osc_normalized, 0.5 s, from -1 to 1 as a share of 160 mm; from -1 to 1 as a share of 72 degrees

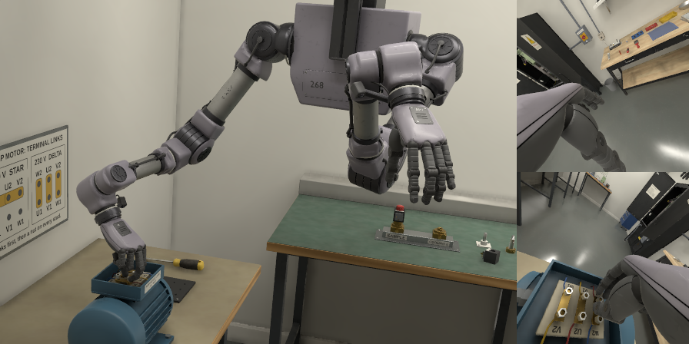R 408 -391 217, 0 0 -100, 15 99 0, 13, tips 15 33 124, 22 61 126, 5 61 125, -11 40 66, -27 38 60. L 565 263 599, 0 0 -100, -80 -61 0, 96, tips 15 12 123, 26 -105 124, 5 -106 125, -16 -106 122, -40 -102 103. Base. Camera 1638 436 883, -89 -37 -26, -40 91 7

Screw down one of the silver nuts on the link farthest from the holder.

[-0.001, 0.000, -0.009, 0.002, -0.003, 0.008, 1.00, 0.000, 0.036, 0.000, -0.003, -0.037, -0.003, 0.000, -0.030, 0.001, 0.000, 0.000, 0.000, 0.000, 0.000, 0.000, 0.000, 0.000, 0.000, 0.000, 0.000, 0.000, -1.00, 0.000, 0.000, 0.000, 0.000, 0.000, 0.000, 0.000, 0.000, 0.000, 0.000, 0.000, 0.000, 0.000, 0.000, 0.000, 0.000, 0.000, 0.000]
